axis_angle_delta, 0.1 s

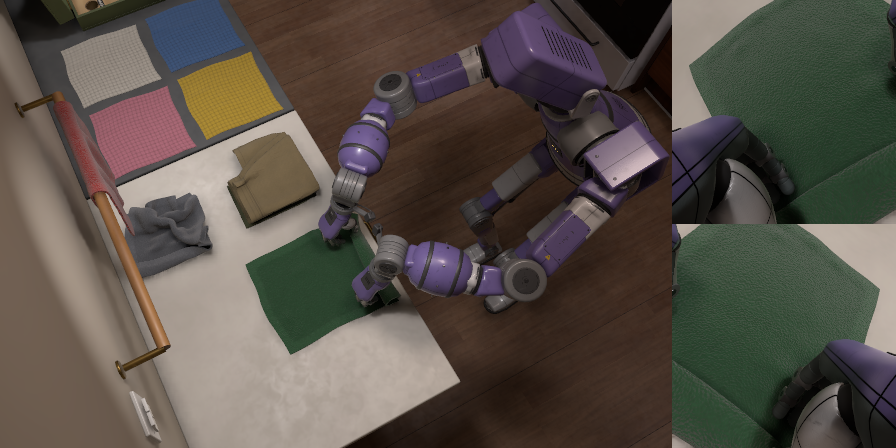R 601 -75 830, -42 3 -91, 91 0 -42, 29, tips 15 25 124, 22 68 126, 4 71 127, -13 68 122. L 601 83 830, -42 -3 -91, -91 -1 42, 30, tips 15 -24 124, 21 -69 126, 4 -70 126, -13 -67 122. Base. Camera 960 571 2415, -20 -39 -90, -89 46 0

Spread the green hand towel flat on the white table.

right position: 0.4 0.0 0.2; rotation: 0.04 -1.00 0.00 8.9; gripper: 4.2; thumb: 0.0 -0.7 0.0; index: -0.1 0.7 -0.1; middle: 0.1 0.4 -0.2; ring: 0.1 0.7 -0.1
left position: 0.4 0.0 0.2; rotation: -0.04 -1.00 0.00 8.7; gripper: 4.1; thumb: 0.0 0.7 0.0; index: 0.0 -0.5 -0.1; middle: 0.0 -0.5 -0.1; ring: 0.1 -0.8 -0.1
base: 0.0 0.0 0.0
